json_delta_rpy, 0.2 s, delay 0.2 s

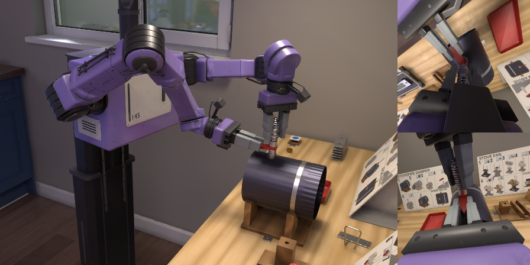R 471 86 232, 96 24 -17, 24 -97 0, 18. L 513 96 271, 0 0 -100, 49 87 0, 34. Base. Camera 983 -859 686, -56 74 -37, 79 62 3

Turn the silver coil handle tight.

{"left": {"position": {"x": 0.0, "y": 0.1, "z": -0.6}, "rotation": {"roll": 0.0, "pitch": 0.0, "yaw": 23.9}}}
